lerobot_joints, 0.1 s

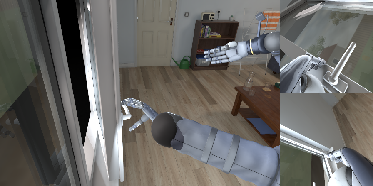R joints 114 56 -69 138 -114 92 -2, 469 -147 1483, 73 65 -22, 53 -74 -42, 96, tips 15 -12 123, 21 106 124, 4 106 125, -13 107 122, -28 104 102. L joints 95 14 -127 92 1 -111 95, 667 162 1230, 64 70 -31, -55 14 -83, 96, tips 15 12 123, 21 -106 124, 4 -106 125, -12 -107 121, -28 -104 102. Torso joints 877. Camera 203 651 1739, 54 -67 -50, -77 -64 1
{"right_j1.pos": 113.9, "right_j2.pos": 56.1, "right_j3.pos": -69.4, "right_j4.pos": 138.0, "right_j5.pos": -114.0, "right_j6.pos": 92.5, "right_j7.pos": -2.4, "right_grip.pos": 100, "right_thumb_x.pos": 14.9, "right_thumb_y.pos": -12.0, "right_thumb_z.pos": 123.1, "right_index_x.pos": 21.1, "right_index_y.pos": 105.6, "right_index_z.pos": 124.2, "right_middle_x.pos": 3.9, "right_middle_y.pos": 106.3, "right_middle_z.pos": 125.3, "right_ring_x.pos": -12.6, "right_ring_y.pos": 106.7, "right_ring_z.pos": 121.6, "right_little_x.pos": -28.2, "right_little_y.pos": 104.3, "right_little_z.pos": 102.2, "left_j1.pos": 94.8, "left_j2.pos": 13.9, "left_j3.pos": -127.2, "left_j4.pos": 92.2, "left_j5.pos": 0.8, "left_j6.pos": -110.6, "left_j7.pos": 94.5, "left_grip.pos": 100, "left_thumb_x.pos": 15.0, "left_thumb_y.pos": 12.1, "left_thumb_z.pos": 123.1, "left_index_x.pos": 21.1, "left_index_y.pos": -105.7, "left_index_z.pos": 124.2, "left_middle_x.pos": 4.0, "left_middle_y.pos": -106.2, "left_middle_z.pos": 125.3, "left_ring_x.pos": -11.9, "left_ring_y.pos": -106.6, "left_ring_z.pos": 121.3, "left_little_x.pos": -28.1, "left_little_y.pos": -104.4, "left_little_z.pos": 102.2, "t1.pos": 877.3}

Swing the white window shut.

{"right_j1.pos": 114.2, "right_j2.pos": 55.9, "right_j3.pos": -69.2, "right_j4.pos": 137.7, "right_j5.pos": -113.8, "right_j6.pos": 92.6, "right_j7.pos": -2.6, "right_grip.pos": 100, "right_thumb_x.pos": 14.9, "right_thumb_y.pos": -12.0, "right_thumb_z.pos": 123.1, "right_index_x.pos": 21.1, "right_index_y.pos": 105.6, "right_index_z.pos": 124.3, "right_middle_x.pos": 3.9, "right_middle_y.pos": 106.3, "right_middle_z.pos": 125.3, "right_ring_x.pos": -12.6, "right_ring_y.pos": 106.7, "right_ring_z.pos": 121.6, "right_little_x.pos": -28.2, "right_little_y.pos": 104.3, "right_little_z.pos": 102.2, "left_j1.pos": 93.5, "left_j2.pos": 17.7, "left_j3.pos": -126.5, "left_j4.pos": 91.0, "left_j5.pos": -4.5, "left_j6.pos": -108.2, "left_j7.pos": 87.6, "left_grip.pos": 100, "left_thumb_x.pos": 15.0, "left_thumb_y.pos": 12.0, "left_thumb_z.pos": 123.1, "left_index_x.pos": 21.1, "left_index_y.pos": -105.6, "left_index_z.pos": 124.2, "left_middle_x.pos": 4.0, "left_middle_y.pos": -106.2, "left_middle_z.pos": 125.3, "left_ring_x.pos": -12.3, "left_ring_y.pos": -106.7, "left_ring_z.pos": 121.3, "left_little_x.pos": -28.2, "left_little_y.pos": -104.4, "left_little_z.pos": 102.2, "t1.pos": 875.2}
